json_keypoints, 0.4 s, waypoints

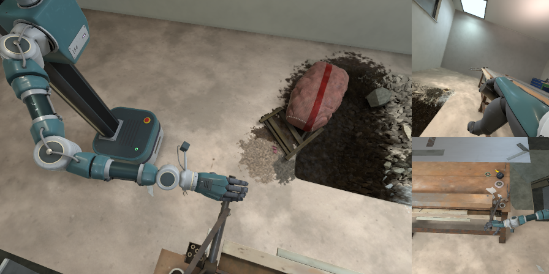R 769 -375 801, 61 27 -74, 79 -24 56, 72, tips 15 4 124, 21 90 125, 4 90 125, -12 91 122, -28 93 108. Camera 754 -577 1529, -14 43 -89, 98 19 -6
{"arm": {"points": [695.8, -406.9, 890.4, 733.4, -363.9, 775.4, 805.6, -386.1, 827.1], "thumb": [15.1, 3.7, 124.4], "index": [21.0, 90.2, 125.1], "middle": [4.1, 90.5, 125.3], "ring": [-12.2, 91.0, 121.5], "little": [-27.9, 92.7, 108.0]}}

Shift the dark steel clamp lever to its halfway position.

{"arm": {"points": [697.3, -386.4, 841.8, 734.1, -357.5, 722.1, 806.8, -373.6, 775.8], "thumb": [15.2, 3.4, 124.4], "index": [21.0, 90.0, 124.9], "middle": [4.1, 90.9, 125.2], "ring": [-12.2, 90.8, 121.5], "little": [-27.9, 92.6, 108.1]}}
